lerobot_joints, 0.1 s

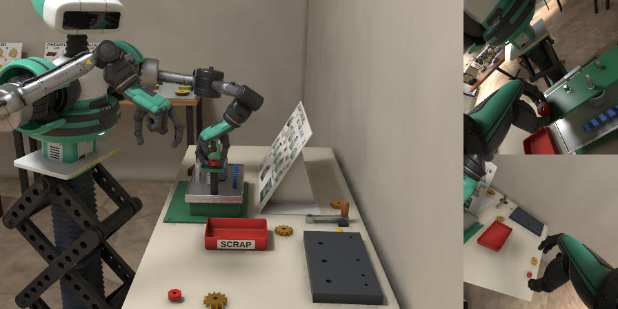R joints 82 80 -49 131 83 -83 39, 417 -243 339, 0 1 -100, 98 19 0, 67, tips 15 6 124, 24 88 125, 6 87 125, -10 40 66, -22 39 59. L joints 85 27 -79 81 115 -107 -106, 426 72 183, 0 0 -100, 97 24 0, 23, tips 14 -25 124, 24 -65 125, 6 -63 125, -10 -43 56, -22 -41 51. Torso joints 264. Base. Camera 961 -1244 692, -32 89 -33, 94 34 0
{"right_j1.pos": 81.8, "right_j2.pos": 80.0, "right_j3.pos": -49.1, "right_j4.pos": 131.2, "right_j5.pos": 82.8, "right_j6.pos": -82.8, "right_j7.pos": 39.3, "right_grip.pos": 69, "right_thumb_x.pos": 14.6, "right_thumb_y.pos": 5.8, "right_thumb_z.pos": 124.4, "right_index_x.pos": 23.5, "right_index_y.pos": 87.5, "right_index_z.pos": 125.0, "right_middle_x.pos": 6.4, "right_middle_y.pos": 87.4, "right_middle_z.pos": 125.2, "right_ring_x.pos": -9.7, "right_ring_y.pos": 40.1, "right_ring_z.pos": 65.7, "right_little_x.pos": -21.6, "right_little_y.pos": 38.8, "right_little_z.pos": 59.2, "left_j1.pos": 85.5, "left_j2.pos": 26.7, "left_j3.pos": -79.4, "left_j4.pos": 80.7, "left_j5.pos": 115.3, "left_j6.pos": -107.1, "left_j7.pos": -106.3, "left_grip.pos": 24, "left_thumb_x.pos": 14.5, "left_thumb_y.pos": -25.4, "left_thumb_z.pos": 124.1, "left_index_x.pos": 23.9, "left_index_y.pos": -64.6, "left_index_z.pos": 125.3, "left_middle_x.pos": 6.3, "left_middle_y.pos": -62.7, "left_middle_z.pos": 125.1, "left_ring_x.pos": -9.9, "left_ring_y.pos": -43.1, "left_ring_z.pos": 55.7, "left_little_x.pos": -21.7, "left_little_y.pos": -41.5, "left_little_z.pos": 50.8, "t1.pos": 264.5, "forward.pos": 0.0, "left.pos": 0.0, "turn_left.pos": 0.0}

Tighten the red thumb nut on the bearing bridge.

{"right_j1.pos": 81.8, "right_j2.pos": 79.9, "right_j3.pos": -49.1, "right_j4.pos": 131.3, "right_j5.pos": 82.7, "right_j6.pos": -82.9, "right_j7.pos": 39.4, "right_grip.pos": 70, "right_thumb_x.pos": 14.7, "right_thumb_y.pos": 5.1, "right_thumb_z.pos": 124.4, "right_index_x.pos": 23.5, "right_index_y.pos": 88.3, "right_index_z.pos": 125.0, "right_middle_x.pos": 6.4, "right_middle_y.pos": 87.8, "right_middle_z.pos": 125.2, "right_ring_x.pos": -9.7, "right_ring_y.pos": 40.3, "right_ring_z.pos": 65.1, "right_little_x.pos": -21.4, "right_little_y.pos": 38.8, "right_little_z.pos": 59.2, "left_j1.pos": 85.5, "left_j2.pos": 27.0, "left_j3.pos": -79.4, "left_j4.pos": 81.0, "left_j5.pos": 115.3, "left_j6.pos": -107.0, "left_j7.pos": -105.7, "left_grip.pos": 21, "left_thumb_x.pos": 14.8, "left_thumb_y.pos": -25.7, "left_thumb_z.pos": 124.2, "left_index_x.pos": 24.0, "left_index_y.pos": -64.7, "left_index_z.pos": 125.4, "left_middle_x.pos": 6.3, "left_middle_y.pos": -62.8, "left_middle_z.pos": 125.0, "left_ring_x.pos": -10.3, "left_ring_y.pos": -42.7, "left_ring_z.pos": 55.7, "left_little_x.pos": -21.2, "left_little_y.pos": -41.5, "left_little_z.pos": 50.8, "t1.pos": 264.4, "forward.pos": 0.1, "left.pos": 0.0, "turn_left.pos": 0.0}
